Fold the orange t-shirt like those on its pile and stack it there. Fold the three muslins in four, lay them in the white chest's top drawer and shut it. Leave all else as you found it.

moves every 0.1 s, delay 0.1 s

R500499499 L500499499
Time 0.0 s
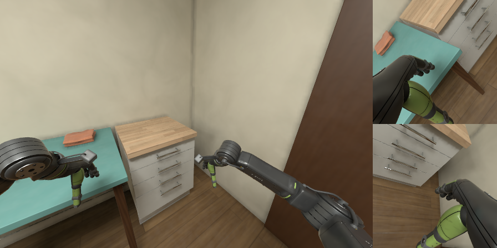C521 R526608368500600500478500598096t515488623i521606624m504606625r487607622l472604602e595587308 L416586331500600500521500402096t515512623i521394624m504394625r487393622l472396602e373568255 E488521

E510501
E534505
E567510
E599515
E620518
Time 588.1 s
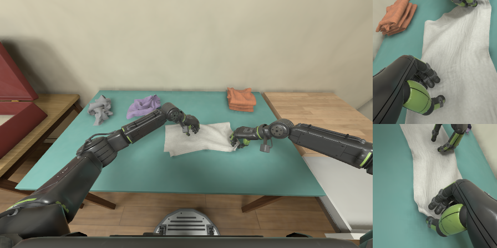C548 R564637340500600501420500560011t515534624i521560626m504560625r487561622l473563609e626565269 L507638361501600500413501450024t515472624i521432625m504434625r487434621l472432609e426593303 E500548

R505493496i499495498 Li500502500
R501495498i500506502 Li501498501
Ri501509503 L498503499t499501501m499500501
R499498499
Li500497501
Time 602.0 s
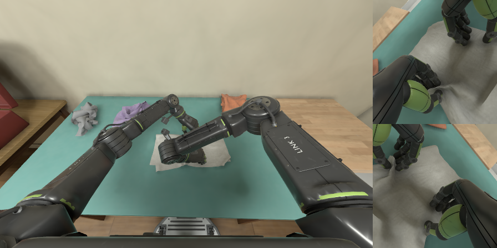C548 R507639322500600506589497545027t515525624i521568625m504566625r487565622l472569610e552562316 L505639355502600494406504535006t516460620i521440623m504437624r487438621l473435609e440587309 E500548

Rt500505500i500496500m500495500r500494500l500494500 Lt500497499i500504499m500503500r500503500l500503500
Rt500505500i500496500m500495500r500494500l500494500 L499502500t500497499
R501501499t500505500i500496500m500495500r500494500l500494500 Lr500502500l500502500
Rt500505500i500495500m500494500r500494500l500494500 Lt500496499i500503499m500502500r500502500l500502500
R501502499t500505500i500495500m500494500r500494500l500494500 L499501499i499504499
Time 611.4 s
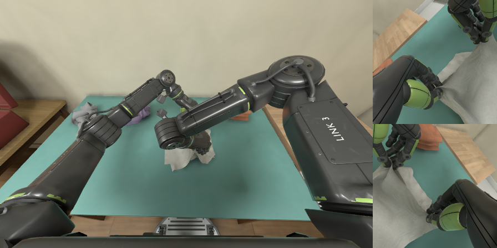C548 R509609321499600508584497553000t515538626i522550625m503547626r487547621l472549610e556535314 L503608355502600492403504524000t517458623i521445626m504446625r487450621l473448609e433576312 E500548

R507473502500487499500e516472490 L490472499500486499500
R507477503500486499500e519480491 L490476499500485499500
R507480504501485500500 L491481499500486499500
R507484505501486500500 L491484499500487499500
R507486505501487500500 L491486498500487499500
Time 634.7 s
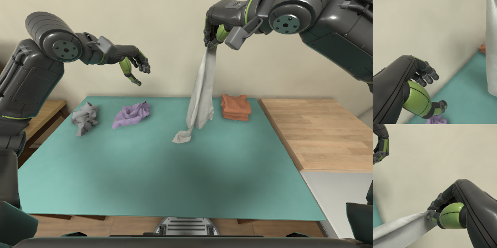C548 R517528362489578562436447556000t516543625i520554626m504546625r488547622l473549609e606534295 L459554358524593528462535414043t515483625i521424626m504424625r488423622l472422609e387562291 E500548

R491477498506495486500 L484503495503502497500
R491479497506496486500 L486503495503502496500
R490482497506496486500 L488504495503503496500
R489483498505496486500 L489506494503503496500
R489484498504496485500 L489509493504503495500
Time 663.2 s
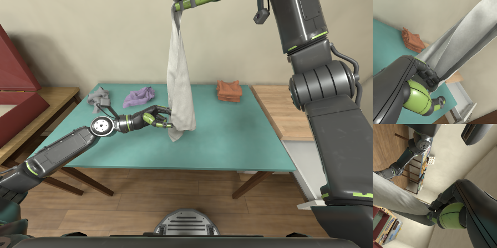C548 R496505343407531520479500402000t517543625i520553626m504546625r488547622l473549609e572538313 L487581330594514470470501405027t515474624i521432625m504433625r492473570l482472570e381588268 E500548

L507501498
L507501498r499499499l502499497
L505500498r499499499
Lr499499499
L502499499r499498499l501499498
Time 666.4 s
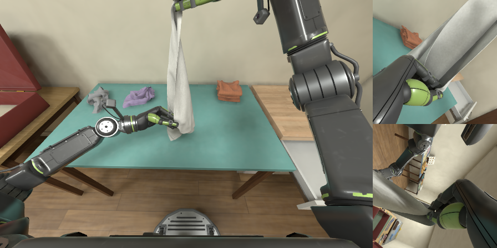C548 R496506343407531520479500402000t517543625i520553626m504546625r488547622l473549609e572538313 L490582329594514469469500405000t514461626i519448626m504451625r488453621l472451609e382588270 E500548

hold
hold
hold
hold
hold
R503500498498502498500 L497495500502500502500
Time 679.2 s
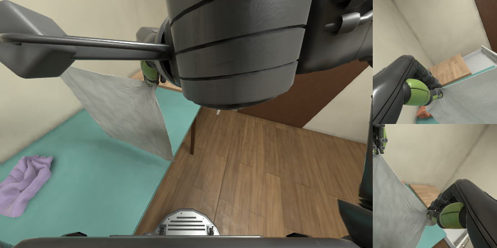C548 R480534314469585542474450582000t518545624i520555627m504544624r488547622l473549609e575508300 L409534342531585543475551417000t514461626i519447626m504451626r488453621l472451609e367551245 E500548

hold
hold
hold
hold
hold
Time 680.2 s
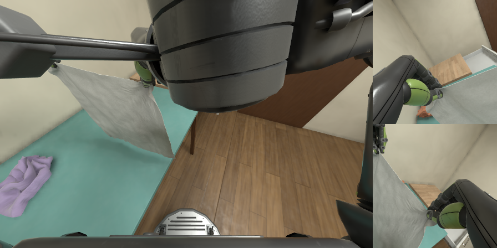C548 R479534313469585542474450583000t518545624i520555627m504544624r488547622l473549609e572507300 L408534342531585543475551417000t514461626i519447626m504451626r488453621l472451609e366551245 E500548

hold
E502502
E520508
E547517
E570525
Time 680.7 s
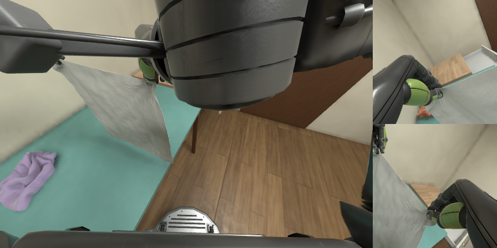C549 R482534314471585543478450584000t518545624i520555627m504544624r488547622l473549609e575507297 L413534346533585541472551418000t514461626i519447626m504451626r488453621l472451609e367551251 E503549

E574526
E554519
R501499498
hold
hold
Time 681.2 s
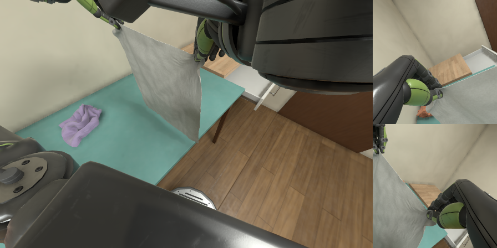C555 R507532317485585550503450587000t518545624i520555627m504544624r488547622l473549609e591505274 L449532367543585530449551430000t514461626i519447626m504451626r488453621l472451609e378549290 E520555

hold
hold
hold
hold
hold
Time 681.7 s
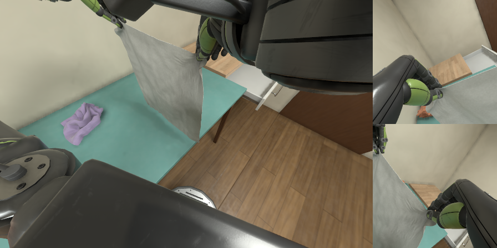C555 R507532317485585550504450587000t518545624i520555627m504544624r488547622l473549609e591505273 L450532368544585530449551431000t514461626i519447626m504451626r488453621l472451609e378549291 E520555

hold
hold
hold
hold
hold
R504503500 L505502501499500501500
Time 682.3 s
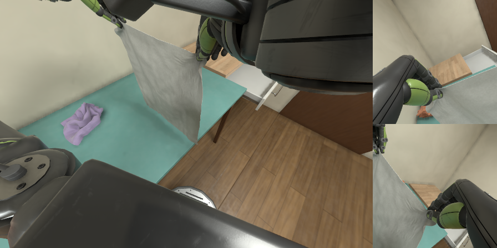C555 R507532317485585550504450587000t518545624i520555627m504544624r488547622l473549609e591505273 L450532368544585530449551431000t514461626i519447626m504451626r488453621l472451609e378549291 E520555

R508507502500501500500 L509507503
R512511504500502500500 L513511506
R514514506500502501500 L515514508
R513516507 L515516509
R512516508501501500500 L514516509
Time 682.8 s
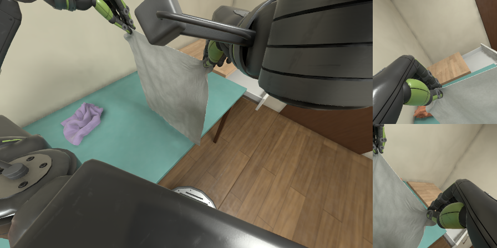C555 R512538320486585550506450587000t518545624i520555627m504544624r488547622l473549609e594509274 L456538371543586529448549430000t514461626i519447626m504451626r488453621l472451609e380550294 E520555

R512516509e508510500 L513516510501500500500
R512517510 L512516510502500499500
R512516510502500500500 L512516510
R512516510503500500500 L512516510502500499500
R513517511503500500500 L511517511503500498500
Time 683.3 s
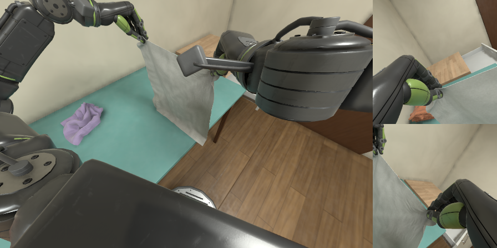C555 R518547326486584552506448585000t518545624i520555627m504544624r488547622l473549609e600516274 L462547378544585530449551431000t514461626i519447626m504451626r488453621l472451609e382553298 E520555

R513517512503500500500 L512516511503500498500
R512516511503500500500 L512515511502500499500
R512516511503500499500 L512516510502500499500
R513515511503500499500e508513498 L512516510503500498500e505504506
R513515511e508512497 L512515511
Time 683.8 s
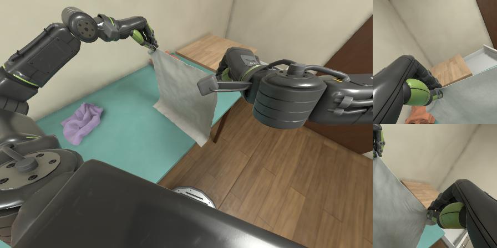C555 R525557333487581557506444582000t518545624i520555627m504544624r488547622l473549609e605526274 L469557385547582534450556433000t514461626i519447626m504451626r488453621l472451609e384557301 E520555

R512516511502500500500e508515498 L512514511502500499500
R513516511503501500500e509515498 L513516511502500498500
R513515511503501500500 L513516511502500498500
R513515512503500500500 L512515511502500499500
R513515512503500500500 L512514511503500499500
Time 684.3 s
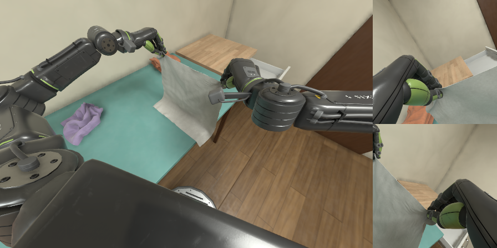C555 R531565340488579560506440580000t518545624i520555627m504544624r488547622l473549609e610533272 L475565391549579536452559435000t514461626i519447626m504451626r488453621l472451609e388561306 E520555

R513515511503500500500 L513515512503499499500
R513514511503500500500 L513515512502499498500
R513514512503500500500 L513514511502500498500
R514514512 L513514512502500499500
R514514512502500500500e506511495 L513513512503500499500
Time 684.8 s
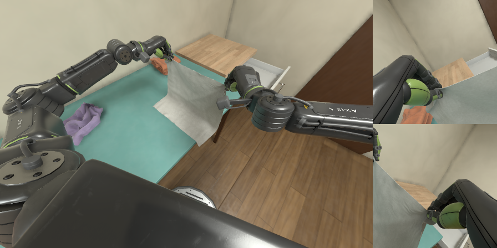C555 R538574348488576564506436577000t518545624i520554627m504544624r488547622l473549609e614543270 L482575400551576539454563438000t514461626i519447626m504451626r488453621l472451609e394567311 E520555

R513514512503500500500e505510496 L513513512503500498500
R513514512503500500500e503514497 L513514512502500498500
R514514512503500500500e504514496 L513515512502500499500
R514514512503500500500e502512498 L513513512503500499500
R514513513503500500500 L514512513503500498500
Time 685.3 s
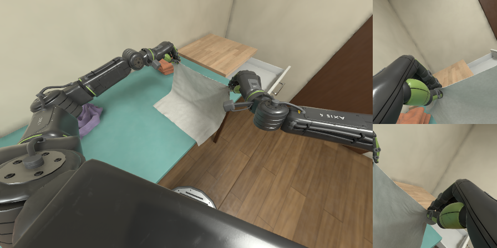C555 R546582356488573567505433574000t518545624i520554627m504544624r488547622l473549609e616549268 L489582407553573542455567441000t514461626i519447626m504451626r488453621l472451609e401572316 E520555

R514513513503500500500 L514513513502499498500
R515513513503500500500 L514513513502499499500
R515511513503500500500 L514511513503500499500
R515511513503500500500 L514510513503500498500
R514510514504500500500e499510500 L514510514503500498500
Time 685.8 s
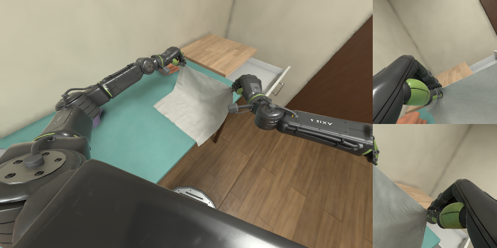C555 R553590364488569571505429570000t518545624i520554627m504544624r488547622l473549609e617556266 L497590416556569546458571444000t514461626i519447626m504451626r488453621l472451609e411578321 E520555

R514509514504501500500 L515510514502500499500
R515509514503500500500 L515510514502500499500
R516508515503500500500 L515508514503500498500
R515508514503500500500 L515508514503499498500
R511505511503500500500 L512505511503499499500
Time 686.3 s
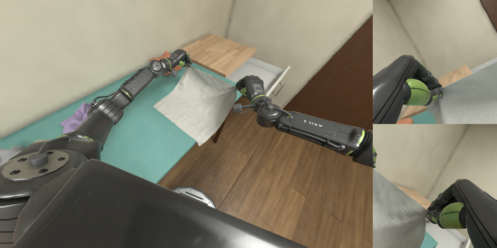C555 R561595373488565575505425566000t518545624i520554626m504544624r488547622l473549609e616562266 L505596424558565548460575447000t514461626i519447626m504451626r488453621l472451609e427588324 E520555

R509503507 L508503506
L503501502
hold
R500498499
hold
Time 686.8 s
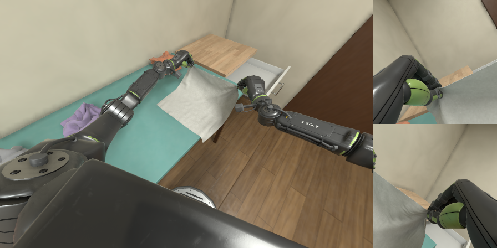C555 R564597376488564576505424564000t518545624i520554626m504544624r488547622l473549609e615566266 L508598427558564550461576448000t514461626i519447626m504451626r488453621l472451609e435590324 E520555

R500499499
hold
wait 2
R497498496499500500500e499495503 L497497495499501500500
R493497493498500500500e500493502 L492496491498503501500
R490497489497501500500e500492502 L487496488498504502500
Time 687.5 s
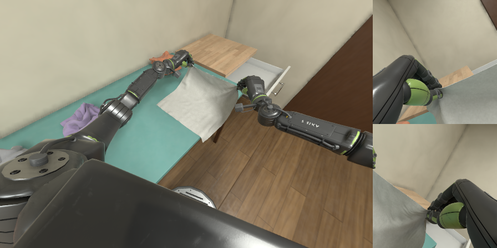C555 R563597375488564576505424565000t518545624i520554626m504544624r488547622l473549609e615565266 L507597426559565549460575448000t514461626i519447626m504451626r488453621l472451609e434590324 E520555

R488498486496501500500 L486496485497504502500
R487497485495500500500 L485497483496503503500
R487498485495500500500 L485497483497502503500e475491496
R486498485496500500500 L485498484497502502500e476491495
R486499484496500500500 L486498483497501502500e477491494
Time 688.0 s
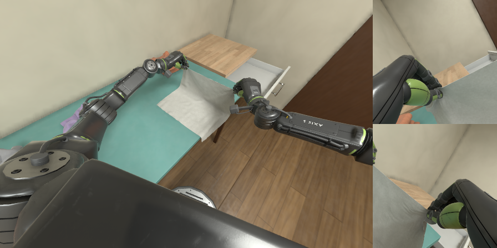C555 R556596368489570570506430571000t518545624i520554627m504544624r488547622l473549609e616560267 L499597418558570542454570446000t514461626i519447626m504451626r488453621l472451609e421587322 E520555

R486500483496500501500 L487499482497500502500
R486500483497500501500 L486499482497500503500
R486501483497500500500e497498504 L486500483
R486502483497500500500e498496504 L487500483498501502500
R486502483e498501503 L487502482
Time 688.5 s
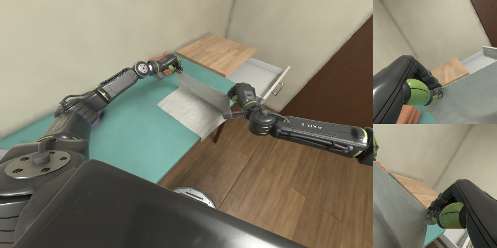C555 R548597359488575565506435576000t518545624i520555627m504544624r488547622l473549609e615559268 L491597409555574538451566443000t514461626i519447626m504451626r488453621l472451609e408582318 E520555

R486503483e497505503 L487503483
R486506483501500500500e497508503 L487505483501500499500
R487508484e495510504 L488507483
R487510484501500500500e496513503 L488508484
R487510484502500500500e496513503 L488509484501500499500
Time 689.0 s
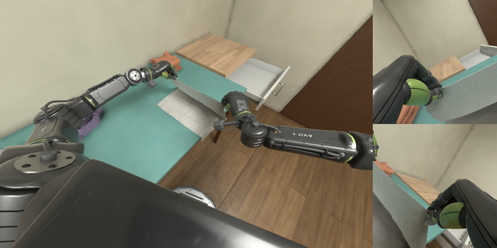C555 R541601351488575566506435575000t518545624i520555627m504544624r488547622l473549609e614562270 L483601401555574537451565442000t514461626i519447626m504451626r488453621l472451609e399581310 E520555

R488511484502500500500e495513503 L488511484502500499500
R489511485502500500500e494513503 L488511485502500499500
R489512486502500500500 L490512486501501499500
R489513486502500500500 L490513486501501499500
R489514487503500500500 L490514486502500498500
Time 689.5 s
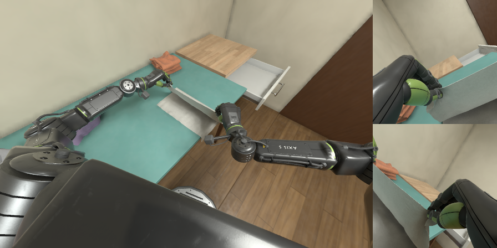C555 R534608343488572568506432573000t518545624i520554627m504544624r488547622l473549609e610569272 L477608393557572539452568444000t514461626i519447626m504451626r488453621l472451609e394586301 E520555

R490515487503500500500 L491514487502500498500
R491516487503500500500e491516502 L491516487502500498500
R491516487503500500500 L491516488502500498500
R491517488502500500500 L491516488502500499500
R491516489502500500500 L491516488502500499500
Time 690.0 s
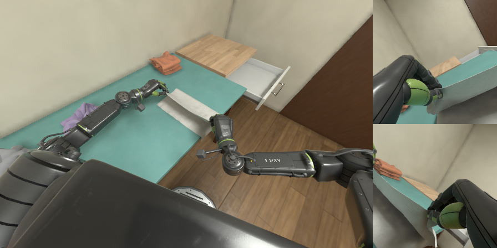C555 R529617337488569572506428569000t518545624i520554627m504544624r488547622l473549609e606579272 L471617387559568542455572447000t514461626i519447626m504451626r488453621l472451609e395598290 E520555

R492517489503500500500 L492517489502500499500
R493517489e490514500 L493517490502500499500
R494513492502500500500 L495513492501500499500
R496508495 L496508494
R499505497 L499504496
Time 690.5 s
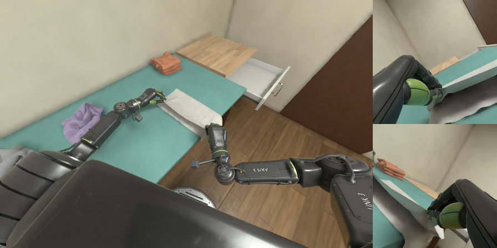C555 R524625332488566575506425566000t518545624i520554626m504544624r488547622l473549609e601587272 L467626382561566544457574449000t514461626i519447626m504451626r488453621l472451609e399607281 E520555

R500501498
hold
L500498499
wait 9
R500502498 L500501499
R500505497 L500504498
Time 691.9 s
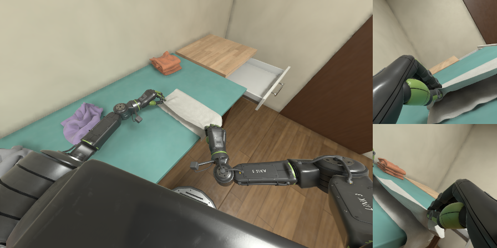C555 R524626332488566575506426567000t518545624i520554626m504544624r488547622l473549609e600589272 L467626382561566544456574449000t514461626i519447626m504451626r488453621l472451609e399608280 E520555

R499508496 L499507497501500499500
R498510496 L498510496
R498510495500500499500 L498511496e503504497
R498510495 L498510496e502502498
R499508497500500500500 L498507496e503503497
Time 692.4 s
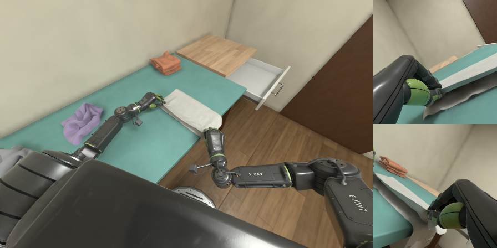C555 R523631330489566574505426567000t518545624i520554626m504544624r488547622l473549609e599592271 L466631381561565545457575449000t514461626i519447626m504451626r488453621l472451609e402611278 E520555

R500505498 L499504497e503503498
R500502498 Le502502500
R500500498
L501499499
hold
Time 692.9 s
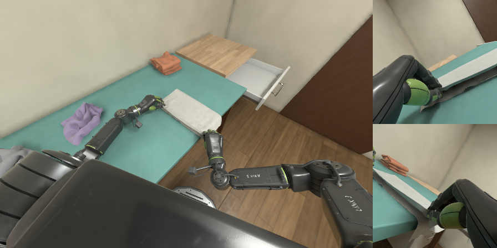C555 R523634330489566574505426567000t518545624i520554626m504544624r488547622l473549609e598593270 L465634380561565545457575449000t514461626i519447626m504451626r488453621l472451609e403612277 E520555

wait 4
Rm500498499
Rt499511496i500491497m500502500r499503500l499503500 L500498499t503483493i501510496m500502498r499497501l499497500
Rt498497499i501502499m500511501r499510500l498511501 Lt502498497i502496500m500492499r499489501l498488501
Rt497484500i501510500m500516501r500514500l499516500 Lt501510499i502489500m500487500r500486501l499482501
Rt497482500i500510499m500520501r500515500 Lt500513499i501486499m500488499r500484500l500485500
Rt498483500i500511499r501510500 Li500488499m500488500r501490499l501493499
Rt499493500i500505499r500507500l501506500 Li500494499m500494500r500493499l501495499
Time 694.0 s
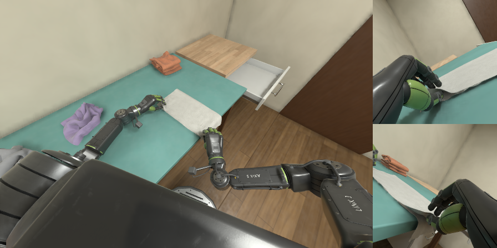C555 R523634330489566574505426567012t515533624i521562626m504559625r487560622l472563610e598593270 L465634380561565545457575449013t515467624i521439626m504439625r487440622l471435610e403612277 E520555

Rt500498500l501504500 Li500499500
Rt500501500 Lt500505501
hold
L501498499t500506501
hold
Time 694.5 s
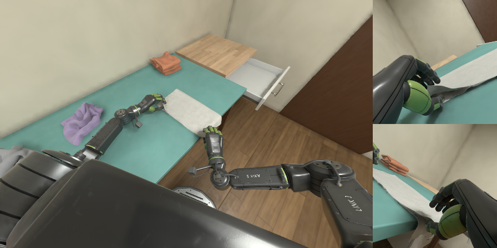C555 R523634330489566574505426567025t515527624i521567625m504567625r487567622l473569609e598593270 L465634380561565545457575449022t515470623i521434625m504433625r487433621l472431609e403612277 E520555

Lt500506501
L500498499
Lt500506502
R501498499 Lr500501500l500502500
L501498499t500497500i500502500m500501500r500506500l500506500
